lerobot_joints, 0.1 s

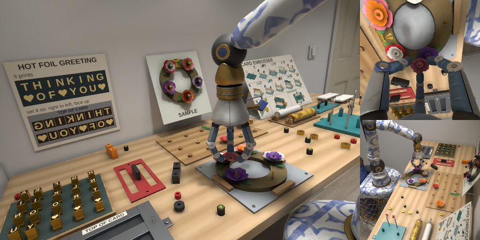R joints -36 -1 -10 123 -1 58 -110, 353 136 83, 1 -1 -100, -73 69 -1, 36, tips 0 -27 146, 23 13 146, -22 13 146. Torso joints 428. Base. Camera 6 460 344, 83 -45 -32, -50 -86 -9
{"j1.pos": -35.8, "j2.pos": -1.4, "j3.pos": -10.2, "j4.pos": 123.5, "j5.pos": -1.1, "j6.pos": 57.7, "j7.pos": -110.3, "grip.pos": 26, "thumb_x.pos": 0.0, "thumb_y.pos": -26.7, "thumb_z.pos": 146.1, "index_x.pos": 23.0, "index_y.pos": 12.8, "index_z.pos": 146.5, "middle_x.pos": -22.2, "middle_y.pos": 13.0, "middle_z.pos": 145.9, "t1.pos": 427.8, "forward.pos": 0.0, "left.pos": 0.0, "turn_left.pos": 0.0}

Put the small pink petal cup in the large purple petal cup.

{"j1.pos": -36.5, "j2.pos": -1.3, "j3.pos": -9.4, "j4.pos": 123.3, "j5.pos": -0.7, "j6.pos": 58.0, "j7.pos": -110.2, "grip.pos": 23, "thumb_x.pos": 0.0, "thumb_y.pos": -26.0, "thumb_z.pos": 145.6, "index_x.pos": 20.7, "index_y.pos": 12.0, "index_z.pos": 145.4, "middle_x.pos": -21.5, "middle_y.pos": 12.8, "middle_z.pos": 146.0, "t1.pos": 427.8, "forward.pos": 0.0, "left.pos": 0.0, "turn_left.pos": 0.0}
